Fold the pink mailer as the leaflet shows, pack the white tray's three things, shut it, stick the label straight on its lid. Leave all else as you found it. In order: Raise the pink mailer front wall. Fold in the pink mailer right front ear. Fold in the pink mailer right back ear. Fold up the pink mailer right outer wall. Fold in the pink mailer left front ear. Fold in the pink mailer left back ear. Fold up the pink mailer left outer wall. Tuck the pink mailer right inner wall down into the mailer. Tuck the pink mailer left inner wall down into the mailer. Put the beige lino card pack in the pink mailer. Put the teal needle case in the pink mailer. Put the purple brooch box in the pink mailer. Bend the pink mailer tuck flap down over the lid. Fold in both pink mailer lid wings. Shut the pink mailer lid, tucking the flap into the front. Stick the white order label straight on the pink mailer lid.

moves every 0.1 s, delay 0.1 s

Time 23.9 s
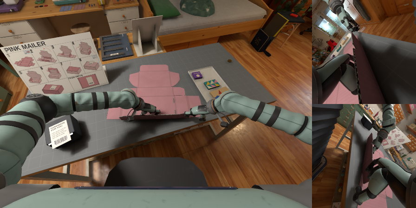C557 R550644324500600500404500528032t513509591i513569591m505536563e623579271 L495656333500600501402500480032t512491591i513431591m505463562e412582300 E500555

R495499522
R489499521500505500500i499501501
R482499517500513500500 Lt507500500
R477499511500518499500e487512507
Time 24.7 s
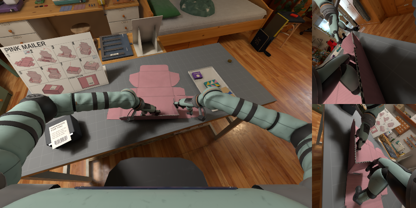C557 R536645334500600500419501559032t513509591i512570592m505536563e613588278 L495656333500600501402500480032t512491591i513430591m505463562e413582300 E500555

R480500481500515500500i500500499
R483500477500514500500 Lt508501500
R485501475500513500500 Li499500502
R488500485500510500500
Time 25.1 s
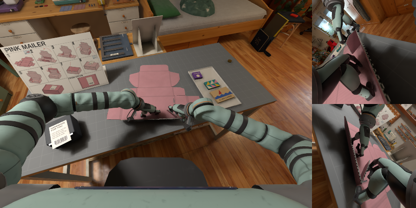C557 R527645323500600500437500577032t513509591i513570591m505536563e607600271 L495656333500600501402500480031t513491591i513430591m505463562e412582300 E500555

R494498505500505500500
R498498518i500499500
R499498522
R500498517t499500500 Lt507502500
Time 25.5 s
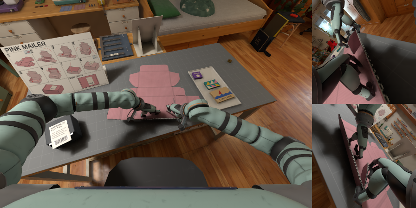C557 R525645329500600500440500580032t514508591i513570591m505536563e603601275 L495656333500600501402500480031t513491591i513430592m505463562e413583300 E500555

R500498508
hold
Li499499501
Lt506502500
R500491500501499500500t498501500
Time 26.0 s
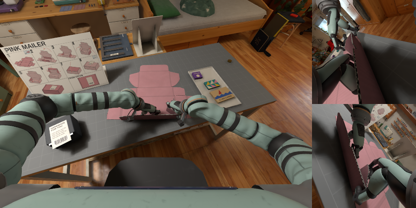C557 R525645331500600500440500580032t514508591i513570591m505536563e603600276 L495656333500600501402500480031t513491591i513431592m505463562e413583300 E500555

R501478501502497500500
R503468505503496500500 Lt505502500
R505465510503494501500 Li499498501
R509468517504493501500
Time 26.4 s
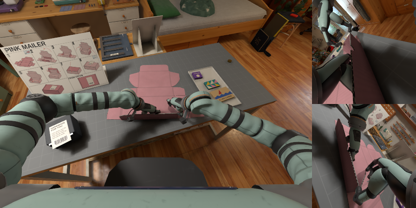C557 R525637332500600503437498578032t512509591i513570591m505536563e605597278 L495656333500600501402500480031t513491591i513431591m505463562e413583300 E500555

R513474524505492501500t501500500
R516483530505491501500
R518492535505491501500 Lt504502500
R518503539506490501500
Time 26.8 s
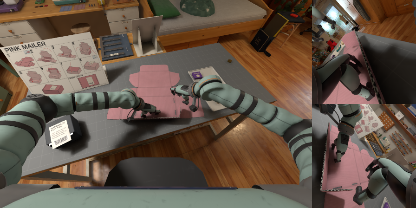C557 R532625345498599511427491568032t513509591i513570591m505536563e610586284 L495656333500600501402500480031t513491591i513431591m505463562e413583300 E500555

R518516543507489502500 Li499498502
R518525545507489502500
R518531547507489501500e478510513
R516535542506492501500 Lt504503501i499497502
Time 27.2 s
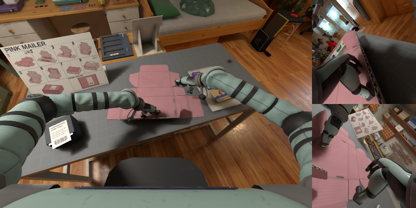C557 R539632362493598518418484555032t513509591i513570591m505536563e608585287 L495656333500600501402500480031t513491591i513431591m505463562e412583300 E500555

R512536533504495501500
R508534521503498500500
R503531510
R499525503
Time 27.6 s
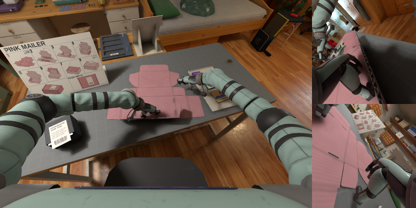C557 R544647377489597523414479546032t513509591i513570591m505536563e594591292 L495656332500600501402500480031t513491591i513431592m505463562e412582299 E500555

R498517500500500499500 Lt503502500
R497510499
R497504499 Li499496501
R496501499
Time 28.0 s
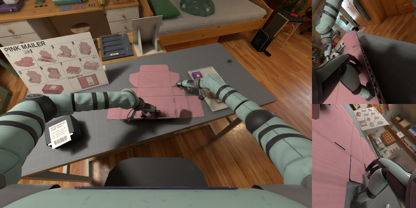C557 R544655378490597524414479546032t513509591i513570591m505536563e588594293 L495656333500600501402500479031t513491591i513431592m505463562e412582299 E500555

R494501499
R493501499
R492501499
R493499500 Li499496502
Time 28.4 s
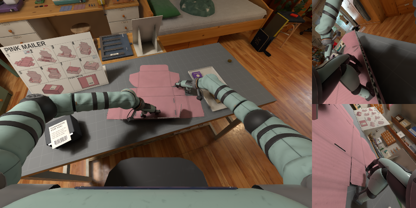C557 R542655378490597524414480546031t512509591i513570591m505536563e587594293 L495656333500600501402500479031t513491591i513431591m505463562e412583300 E500555

R496496500t502500500
R497492500 Lt502503501
R497489499 Li499495502
R500495499t503501499
